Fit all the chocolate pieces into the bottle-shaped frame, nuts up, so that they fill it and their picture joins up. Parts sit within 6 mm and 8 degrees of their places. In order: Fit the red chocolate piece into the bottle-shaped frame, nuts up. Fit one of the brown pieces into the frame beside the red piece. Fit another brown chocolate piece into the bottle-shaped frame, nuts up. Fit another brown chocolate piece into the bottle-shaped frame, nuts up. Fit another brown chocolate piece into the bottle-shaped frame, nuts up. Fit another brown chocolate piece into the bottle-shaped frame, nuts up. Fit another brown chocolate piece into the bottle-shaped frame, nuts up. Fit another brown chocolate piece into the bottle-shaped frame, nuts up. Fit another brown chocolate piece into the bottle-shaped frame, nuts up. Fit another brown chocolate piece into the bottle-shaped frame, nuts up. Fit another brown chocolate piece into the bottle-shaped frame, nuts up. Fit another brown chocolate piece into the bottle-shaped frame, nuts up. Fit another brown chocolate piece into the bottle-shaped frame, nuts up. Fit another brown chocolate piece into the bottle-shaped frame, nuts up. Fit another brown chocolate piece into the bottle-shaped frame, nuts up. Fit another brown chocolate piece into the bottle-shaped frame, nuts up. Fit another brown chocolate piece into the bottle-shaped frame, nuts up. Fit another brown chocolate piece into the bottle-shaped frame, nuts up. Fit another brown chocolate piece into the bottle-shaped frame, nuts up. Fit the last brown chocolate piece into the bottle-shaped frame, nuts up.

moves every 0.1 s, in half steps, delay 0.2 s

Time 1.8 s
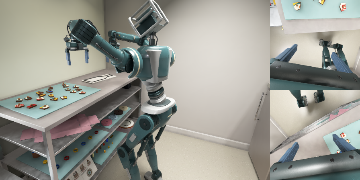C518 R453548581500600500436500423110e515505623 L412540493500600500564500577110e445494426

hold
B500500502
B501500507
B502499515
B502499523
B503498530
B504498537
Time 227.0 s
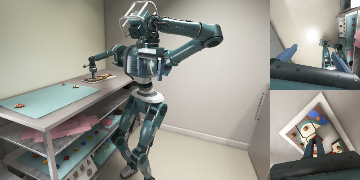C518 R385611666500600499447501585011e454531652 L516540418500600500434500576110e587494440

hold
hold
R500492500
R500480500
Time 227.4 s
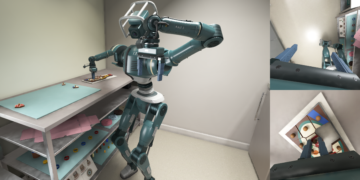C518 R385611666500600499447501585022e454531652 L516540418500600500434500576110e587494440

R496470497
R491464492500502502500
R477466481500506502500
R458476467497510504500
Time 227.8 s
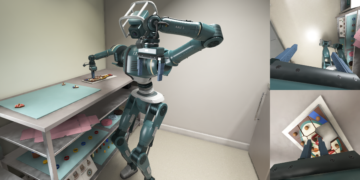C518 R384605665500600499448501585022e455528652 L516540418500600500434500576110e587494440

R436486451497512505500e457510491
R424490440497516505500e445514487
R417492435496520507500e438508482
R414494432496520507500e435510477
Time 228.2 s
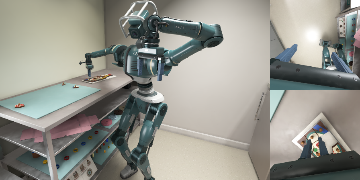C518 R372601656497600497456501590022e447529650 L516540418500600500435500576110e587494440

R414498432496520507500
R414498432498520510500
R415502434498520510500
R415502434498518508500
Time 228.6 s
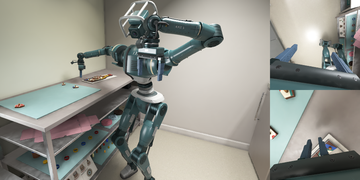C518 R353600642490599496470501595022e432531645 L516540418500600500434500576110e587494440

R415504434498518508500
R416508432498520510500
R423510438498518508500
R431508446498516508500
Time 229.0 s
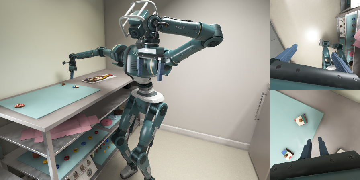C518 R335601628484599497484501599022e418534635 L516540418500600500435500576110e587494440

R447510459499512506500
R466512475501508504500
R482510488
R495506497
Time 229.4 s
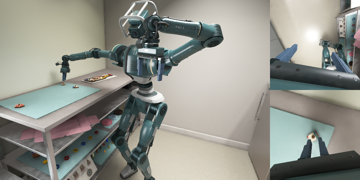C518 R323604619480598498493501600022e408537626 L516540418500600500435500576110e587494440

hold
hold
hold
R500510500
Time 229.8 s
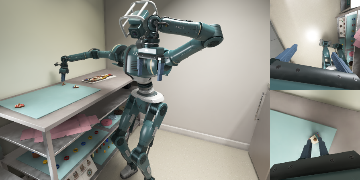C518 R322604619480598498493500600022e407537625 L516540418500600500434500576110e587494440

R498522498
R498528498
R500526500
R500518500
R500510498
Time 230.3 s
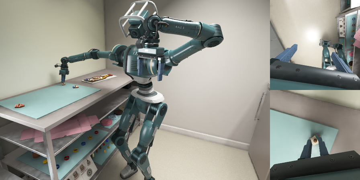C518 R322609619480598498493500600022e406538624 L516540418500600500434500576110e587494440

hold
hold
R500500500500500500488
hold
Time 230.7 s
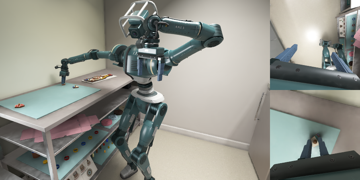C518 R322611618480598498493500600022e406539623 L516540418500600500434500576110e587494440

hold
R500500500500500500497
hold
hold
hold
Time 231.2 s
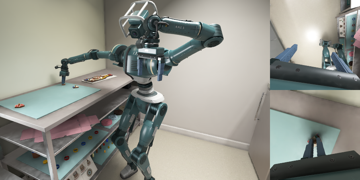C518 R322611618480598498493500600011e406539623 L516540418500600500434500576110e587494440

hold
R500482500
R502462502
R505448505
R512448513500496500500
R525460527500490500500
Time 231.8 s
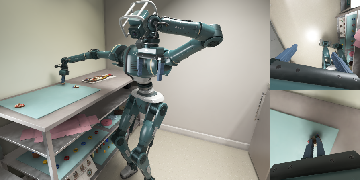C518 R322606619480598498493500600011e408537625 L516540418500600500434500576110e587494440

R540476545498486500500
R553486561498482500500
R562490569500478500500e560490557
R565492574500476500500e565494554
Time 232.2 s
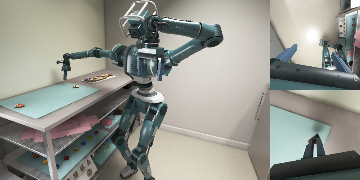C518 R329598626480598496485501599011e416534634 L516540418500600500435500576110e587494440

R567494572500474500500e564498547
R567498572500476500500
R567500574500476500500
R565500574500476500500
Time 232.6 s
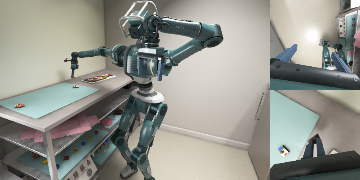C518 R343597641480598493468500595011e431533644 L516540418500600500434500576110e587494440

R565500572500476498500
R565502572500476498500e549504520
R567504574500476500500e549508518
R567508574500476500500e546510515
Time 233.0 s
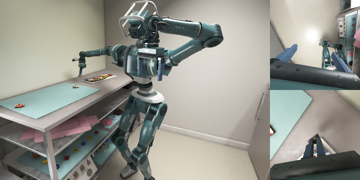C518 R358597656482598490452500587011e442532649 L516540418500600500434500576110e587494440

R565508572500476500500
R559508565500478498500
R549508552500482498500
R532510535500488500500
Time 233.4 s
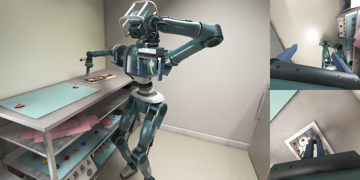C518 R372598672484598486437500578011e451534651 L516540418500600500435500576110e587494440

R518516522500492500500
R508528510
R502534502
R500524500
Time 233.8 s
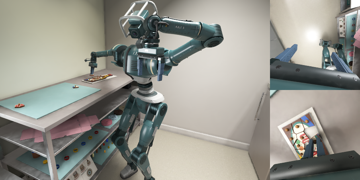C518 R378601678485598485431500572011e452535652 L516540418500600500434500576110e587494440

R500512500
hold
hold
hold
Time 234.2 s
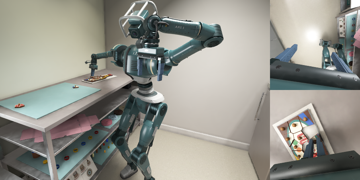C518 R378606679485598485431501572011e451537652 L516540418500600500434500576110e587494440

R498500500
R498504500
R500508500502500500500
R500510498
R500510500
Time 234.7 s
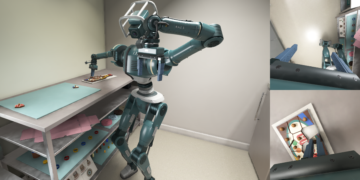C518 R378607678485598486431500572011e451537651 L516540418500600500434500576110e587494440

R500510500
R500510500
R500508502
R500506502
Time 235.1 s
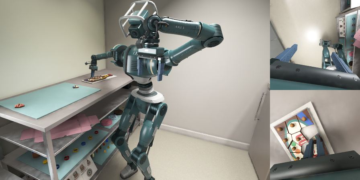C518 R378609678485598486431500572011e451538651 L516540418500600500434500576110e587494440

R500506502
hold
hold
hold
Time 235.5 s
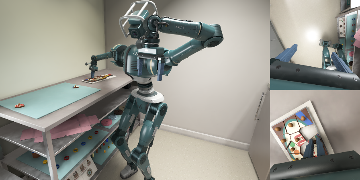C518 R378610679485598486431500572011e450538651 L516540418500600500434500576110e587494440

R500500500500500500511
hold
hold
hold
R500496500
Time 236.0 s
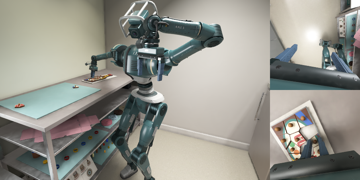C518 R378610679485598486431500572022e450538651 L516540418500600500434500576110e587494440

R500484498
R499474496500498500500e508496502
R498470491500496500500
R494472476500492498500
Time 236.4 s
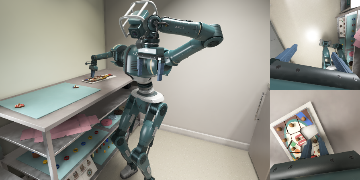C518 R378607678485598486430500572022e451537651 L516540418500600500434500576110e587494440

R491478453503484496500
R487486432505476497500
R484490415505470497500
R482492407505468497500
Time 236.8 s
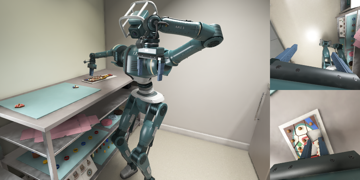C518 R376602669488598486423500563022e452534652 L516540418500600500434500576110e587494440

R478494404505468495500e483494495
R478496404505466495500e475498493
R478496404505466497500e469500492
R480498404507466497500
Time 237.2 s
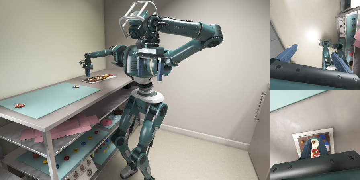C518 R372601649495599488410500543022e448532651 L516540418500600500435500576110e587494440

R480502404507468497500
R481502402506468499500
R480504404506466499500
R482506405506466499500
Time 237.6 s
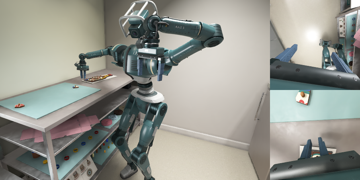C518 R367601629498600493402500520022e440531648 L516540418500600500435500576110e587494440

R482508405506466499500e446510473
R481508409506470499500e450514474
R483508419504474499500
R488510438504478501500
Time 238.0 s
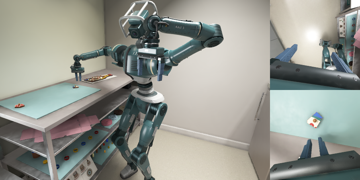C518 R363602609500600498400500495022e429533643 L516540418500600500434500576110e587494440

R493514462502486500500
R496510479500492500500
R498506491
hold
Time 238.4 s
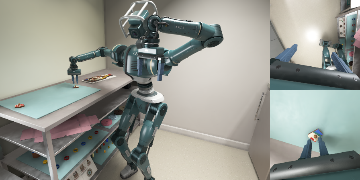C518 R361605599501600500401501484022e422534639 L516540418500600500434500576110e587494440

hold
hold
R500510500
R498522502
R500528502502502500500
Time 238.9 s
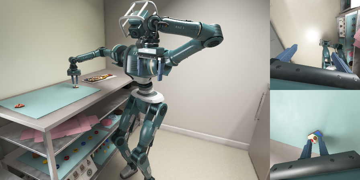C518 R361606599501600499401500483022e422534639 L516540418500600500434500576110e587494440

R500528500
R500518500
R500508500
R500504500
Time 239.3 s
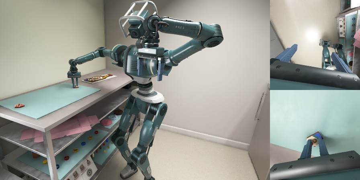C518 R360611599500600500401500484022e421534638 L516540418500600500434500576110e587494440

R500502500
hold
R500500500500500500488
hold
hold
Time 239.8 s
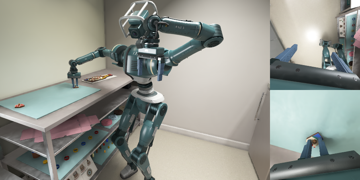C518 R360611599500600500401500484022e421534638 L516540418500600500434500576110e587494440

hold
hold
hold
R500482500
R500462502
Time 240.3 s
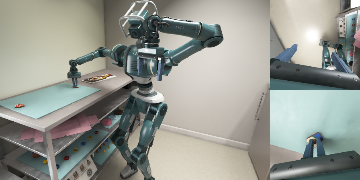C518 R360611599500600500401501484011e421534638 L516540418500600500434500576110e587494440

R501448506500502500500
R504448513500506500500
R507460528500514500500
R509474547500522500500
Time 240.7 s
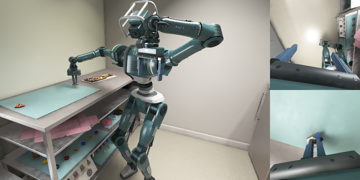C518 R361602600500600500401500486011e423533640 L516540418500600500434500576110e587494440

R512484564500530500500
R514490574500534500500e538500524
R513494576500536500500
R513494576500536500500
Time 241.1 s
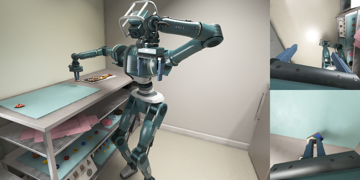C518 R363598613500600500400500506011e431532644 L516540418500600500434500576110e587494440

R515494576500536500500
R515496578500536500500
R515498578500536500500
R513500576500534500500e528504512
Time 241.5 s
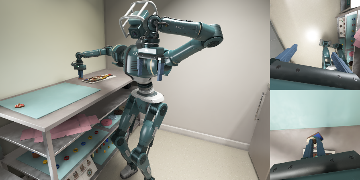C518 R367597629500600499406500533011e439531648 L516540418500600500434500576110e587494440

R513500576502534500500
R513504576502536500500
R515506576500536500500
R515506576500536500500
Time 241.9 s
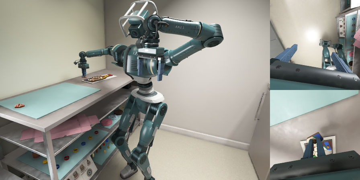C518 R370597645500600500417500556011e444531650 L516540418500600500435500576110e587494440

R515506578502536500500
R514506574502534500500e505508503
R513508566500530500500
R511508555500526500500
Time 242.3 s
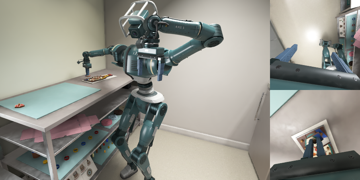C518 R373598662500600500435500576011e447531650 L516540418500600500435500576110e587494440

R507510538500518500500
R504516521500510500500
R500528510
R499534504502502500500
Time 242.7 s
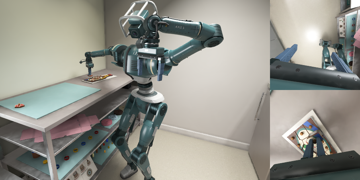C518 R375601670500600499446501584011e446532650 L516540418500600500434500576110e587494440

R498526500
R500512498
hold
hold
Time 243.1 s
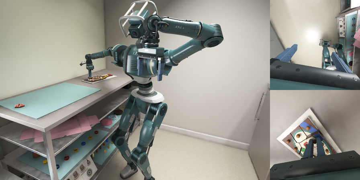C518 R375606671500600500447500585011e445533650 L516540418500600500434500576110e587494440

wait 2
R500502500498500500500
R502506500498502500500
R500510500
R500512500
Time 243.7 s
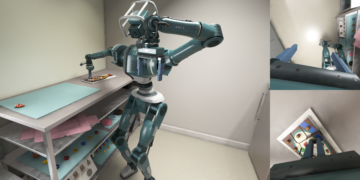C518 R375606671500600499447501585011e445534650 L516540418500600500434500576110e587494440

R500512500
R500510500
R500508500
R500508500
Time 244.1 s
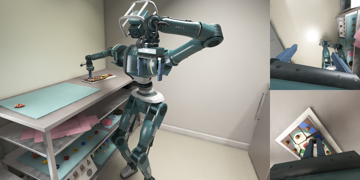C518 R375609671500600499448501585011e445534650 L516540418500600500434500576110e587494440

R500506500
R500504500
hold
hold
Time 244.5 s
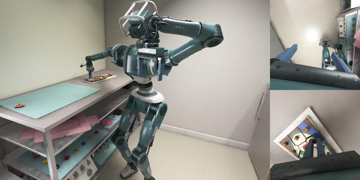C518 R375610671500600499448501585011e444535650 L516540418500600500434500576110e587494440

R500500500500500500511
hold
hold
hold
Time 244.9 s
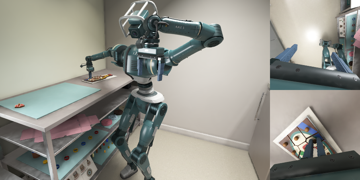C518 R375611671500600499448501585021e444535650 L516540418500600500434500576110e587494440

hold
R500492500
R500480500
R499468496e508496502
R496462489e508494502
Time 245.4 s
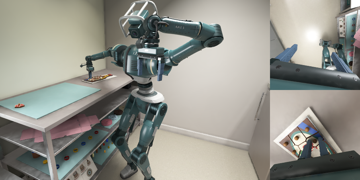C518 R375609671500600499448501585022e445534650 L516540418500600500434500576110e587494440

R488466469498498502500e504492501
R481478443497496504500e504496501
R471488419497496505500
R465492401495494507500
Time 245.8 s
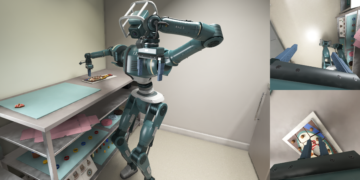C518 R373602664499600498447501585022e446533650 L516540418500600500434500576110e587494440

R460494394495494507500
R460494392495494507500e475502491
R463496391495494507500e469510490
R463496391495494507500
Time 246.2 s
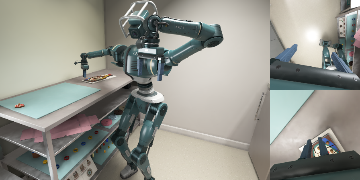C518 R365600643494600495443501582022e442532649 L516540418500600500434500576110e587494440

R461496390495494507500
R460496392495494507500
R460496392493494507500
R462498393493494507500
